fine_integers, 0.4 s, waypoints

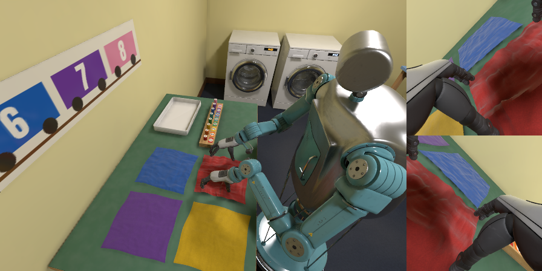R 480 -89 38, 11 0 -99, 99 0 11, 96, tips 15 -12 123, 21 104 125, 5 107 126. L 482 104 35, 10 0 -99, -99 -1 -10, 96, tips 15 12 123, 21 -104 125, 4 -106 125. Base. Camera 435 641 818, 15 -74 -66, -98 -20 1
47977,-8866,3774,21672,21658,1243,9600,1530,-1221,12264,2104,10442,12466,452,10659,12565,48229,10401,3538,-21757,21588,-1133,9600,1546,1188,12312,2140,-10413,12477,375,-10579,12539,0,0,0

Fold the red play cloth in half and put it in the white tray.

47285,-8874,2485,21675,21680,1201,9600,1450,-1181,12298,2073,10558,12473,458,10677,12563,48278,10428,2753,-21729,21574,-1227,9600,1532,1132,12302,2146,-10597,12354,387,-10594,12475,3,-17,0
